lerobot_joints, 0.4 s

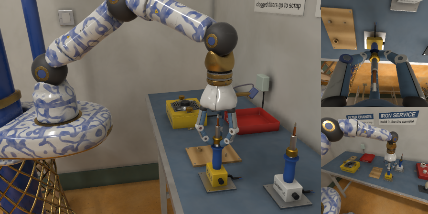R joints -1 50 -38 69 30 70 64, 599 -194 130, -1 -1 -100, -19 -98 1, 19, tips 0 -18 146, 15 9 146, -15 9 146. Torso joints 511. Base. Camera 568 -866 474, -15 92 -35, 99 15 -5
{"j1.pos": -0.8, "j2.pos": 50.4, "j3.pos": -37.9, "j4.pos": 69.2, "j5.pos": 29.7, "j6.pos": 70.2, "j7.pos": 64.0, "grip.pos": 13, "thumb_x.pos": 0.0, "thumb_y.pos": -17.5, "thumb_z.pos": 145.5, "index_x.pos": 15.3, "index_y.pos": 9.0, "index_z.pos": 146.1, "middle_x.pos": -14.7, "middle_y.pos": 9.1, "middle_z.pos": 145.6, "t1.pos": 510.8, "forward.pos": 0.0, "left.pos": 0.0, "turn_left.pos": 0.0}

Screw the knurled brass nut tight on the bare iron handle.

{"j1.pos": -5.7, "j2.pos": 53.9, "j3.pos": -48.7, "j4.pos": 69.5, "j5.pos": 38.9, "j6.pos": 73.2, "j7.pos": 115.9, "grip.pos": 3, "thumb_x.pos": 0.0, "thumb_y.pos": -8.5, "thumb_z.pos": 142.0, "index_x.pos": 2.1, "index_y.pos": 1.3, "index_z.pos": 139.1, "middle_x.pos": -3.7, "middle_y.pos": 2.4, "middle_z.pos": 139.4, "t1.pos": 511.3, "forward.pos": 0.2, "left.pos": -0.1, "turn_left.pos": 0.0}
